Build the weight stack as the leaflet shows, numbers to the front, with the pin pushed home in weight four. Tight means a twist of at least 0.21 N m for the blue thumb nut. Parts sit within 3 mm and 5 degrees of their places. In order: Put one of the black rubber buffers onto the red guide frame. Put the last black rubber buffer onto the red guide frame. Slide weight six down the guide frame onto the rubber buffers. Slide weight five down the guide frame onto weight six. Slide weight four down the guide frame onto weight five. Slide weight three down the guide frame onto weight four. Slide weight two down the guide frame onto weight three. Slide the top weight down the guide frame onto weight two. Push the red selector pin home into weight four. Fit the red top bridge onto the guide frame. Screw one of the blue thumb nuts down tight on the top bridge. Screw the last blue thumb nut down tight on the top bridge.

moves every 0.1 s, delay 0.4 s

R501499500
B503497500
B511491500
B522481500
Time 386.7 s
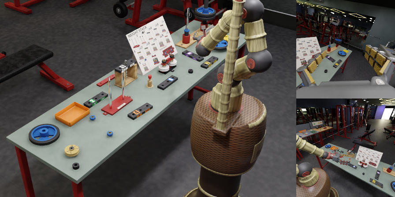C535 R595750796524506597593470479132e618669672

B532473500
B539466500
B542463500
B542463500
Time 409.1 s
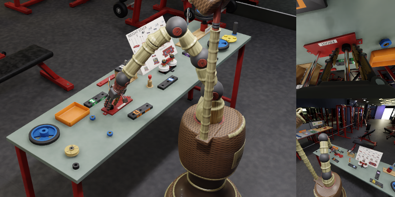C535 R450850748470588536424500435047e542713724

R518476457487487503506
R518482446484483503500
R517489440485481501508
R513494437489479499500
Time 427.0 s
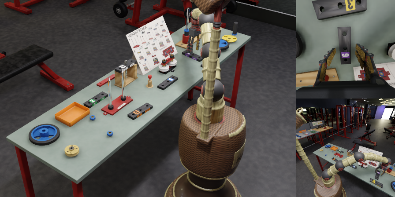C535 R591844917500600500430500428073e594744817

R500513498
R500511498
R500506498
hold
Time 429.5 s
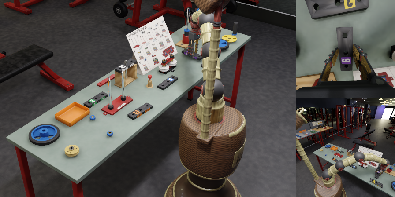C535 R589847914500600500433500426049e593739812

R463459456500485501500
R463459455499485501500
R462458455499485500500
R462459455500485500500
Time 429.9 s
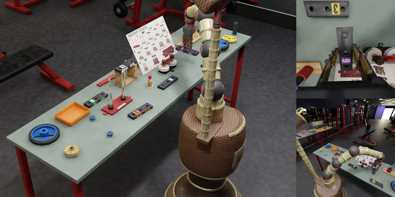C535 R575831897500600501448501415049e587724796

R462459456500485501500
R462459455499485501500
R462459455499485501500
R462460455500485501500
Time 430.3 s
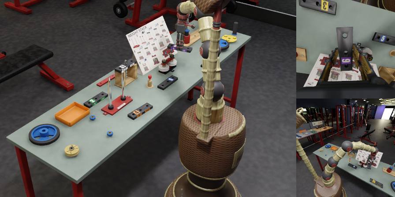C535 R560817879501600500467500406049e583713780

R462461455500485501500
R461463453500485501500
R459468452499484501500
R457473451499484501500
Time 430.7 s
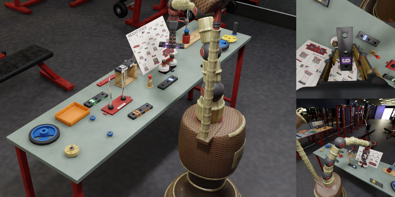C535 R544802861500600500488500401049e581706764

R457479449499484500500
R456483448500484501500
R456488447500484501500
R455492447499485501500
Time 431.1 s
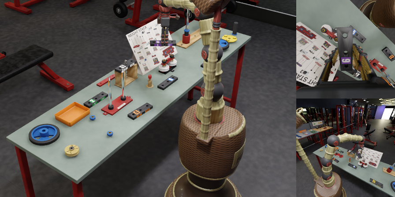C535 R528790841500600500511500401049e581702752

R455497447499485501500
R455498448499485501500
R456498448499485501500
R456498448499485501500
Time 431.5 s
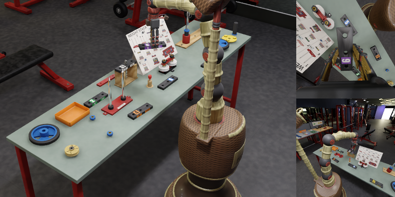C535 R510786820501600501533501405049e580701744

R456499447499485501500
R456499447499485501500
R456498448499485501500
R457498449499485501500e472504496
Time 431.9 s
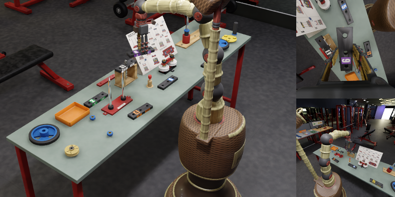C535 R491786799501600501552500415049e576701740

R459499453499486501500
R464501458499487501500
R475506470499491501500
R486510482499495501500
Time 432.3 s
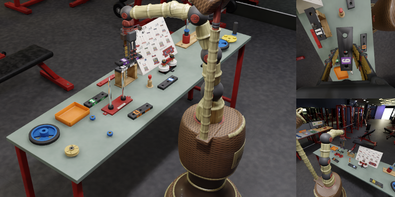C535 R473787777501600501569500428049e567703737

R495506494499498501500
hold
hold
hold
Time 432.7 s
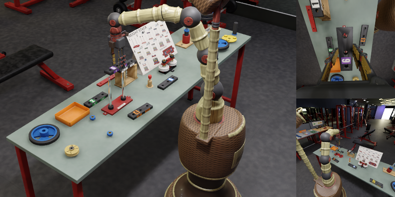C535 R460791762501600501579500439049e559705735

hold
hold
R501495500
R502495501
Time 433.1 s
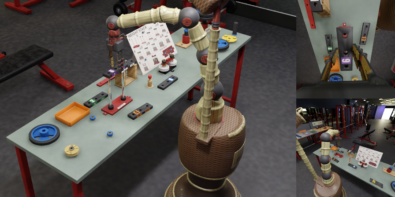C535 R459792761501600500580500440049e559705736

hold
hold
hold
hold
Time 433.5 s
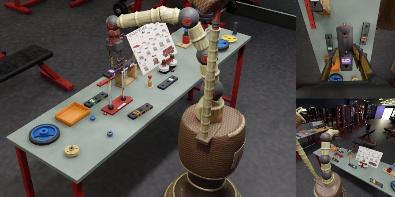C535 R459792761501600500580500440049e559705736

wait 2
R503501501
R503508502500500501500
R503513502
R502514501
R502515500
R502515499
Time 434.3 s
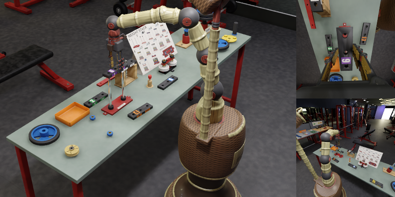C535 R459794761501600500580500440049e559705736

R502520500
R502530500
R502538500
R502540500
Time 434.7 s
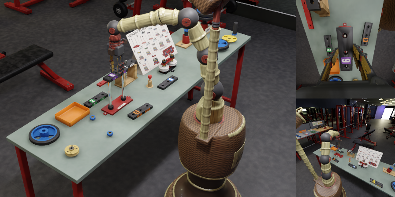C535 R459802762500600500580500440049e557706736

R503540500500500502500
R502538500501500503500
R503537499502500503500
R503534499502500503500
